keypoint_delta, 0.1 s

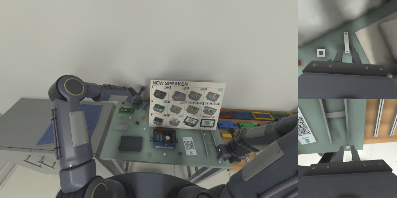R 371 654 192, 0 100 0, 100 0 -7, 23. L -41 679 548, 25 90 35, 81 0 -58, 26. Base. Camera 695, 0 73 68, 100 0 0

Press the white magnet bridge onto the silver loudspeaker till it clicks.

R500500500 L499500499485500513516500491 B500500500
